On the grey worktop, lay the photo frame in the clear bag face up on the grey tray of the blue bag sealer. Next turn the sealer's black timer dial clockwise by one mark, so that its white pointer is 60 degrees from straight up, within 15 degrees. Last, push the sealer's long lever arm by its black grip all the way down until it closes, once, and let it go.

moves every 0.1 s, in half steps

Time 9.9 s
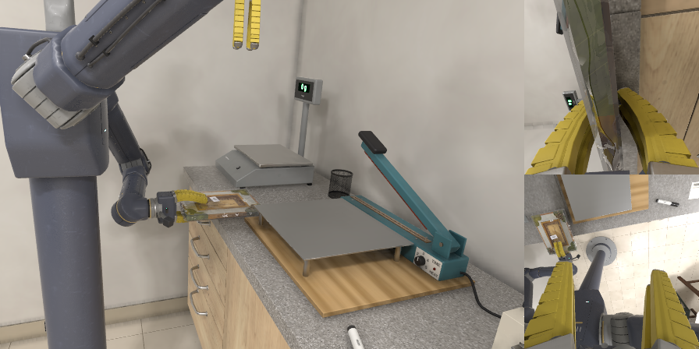C516 R491493454500600500509500400110e493462373 L462615541593500536500600500018e384604603

hold
L502496501
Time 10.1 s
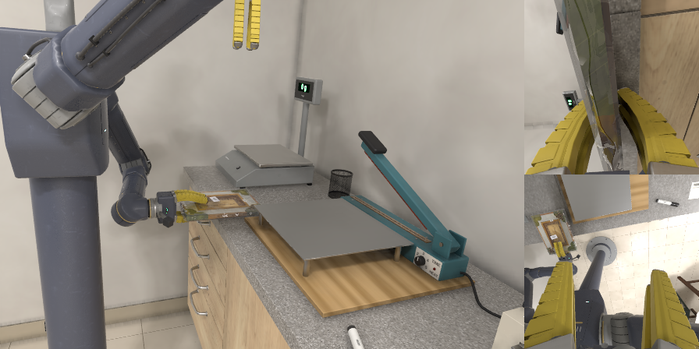C516 R491493454500600500509500400110e493462373 L462615541593500536500600500017e384604603

L502480501
L502454501e513492507
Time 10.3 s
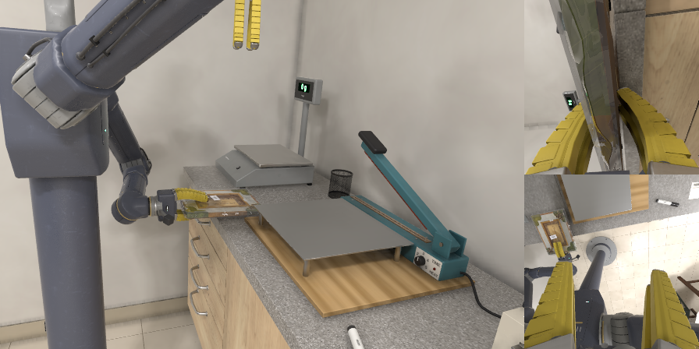C516 R491493454500600500509500400110e493462373 L462612541593500536499600500017e384604603

L500430500e518490509
L503412497
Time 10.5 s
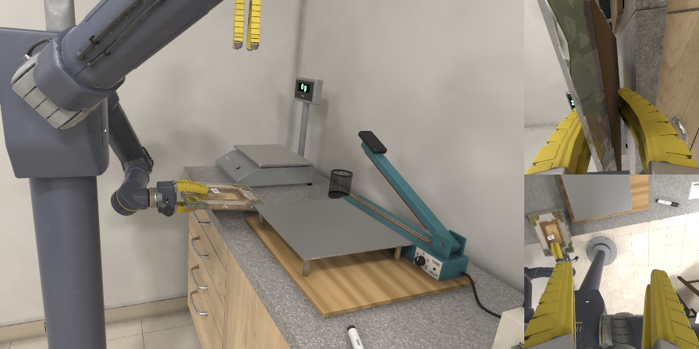C516 R491493454500600500509500400110e493462373 L462604541593501536499600500017e386603604

L508404490
L513410481
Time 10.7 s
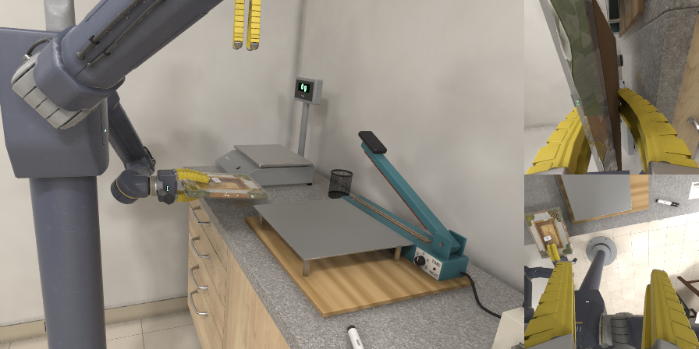C516 R491493454500600500509500400110e493462373 L463594540593501536499600500017e389603603

L517428476
L517454476
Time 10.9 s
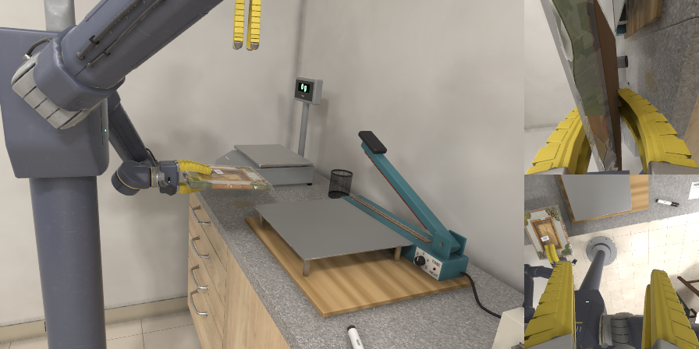C516 R491493454500600500509500400110e493462373 L465587537593501536499600500017e393605600

L509478486
hold
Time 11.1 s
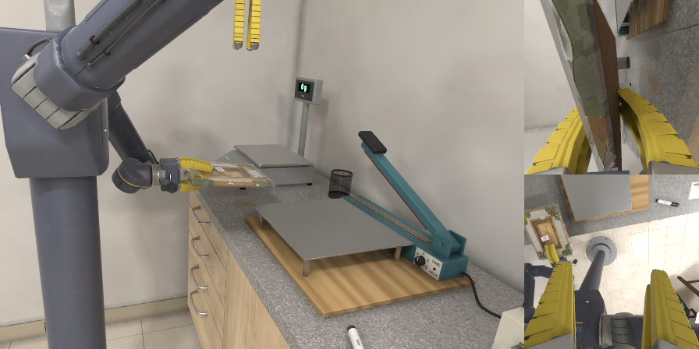C516 R491493454500600500509500400110e493462373 L466586536593501536499600500017e395606597

hold
hold
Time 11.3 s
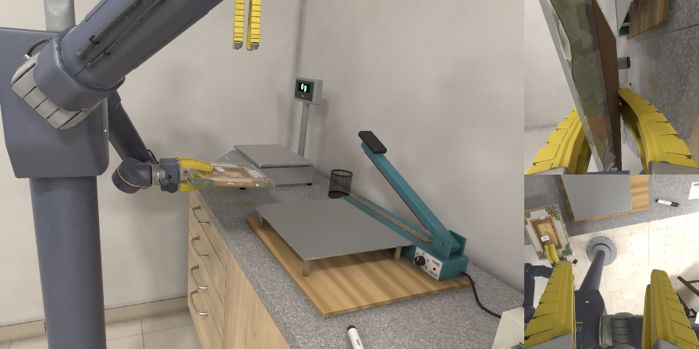C516 R491493454500600500510500400110e493462373 L466586536593501536499600500017e395606598

L513500481
L527500461
